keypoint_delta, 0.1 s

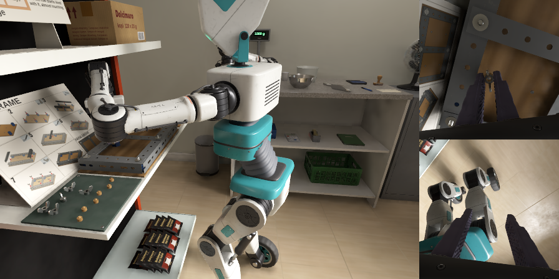R 124 328 1303, 15 96 -25, 86 0 50, 56. L -379 372 854, 1 100 0, 95 -1 31, 15. Base. Camera 435, -1 40 92, 100 1 0

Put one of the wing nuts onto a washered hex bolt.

R500499500500501500500501500 L498492551482500499513499505
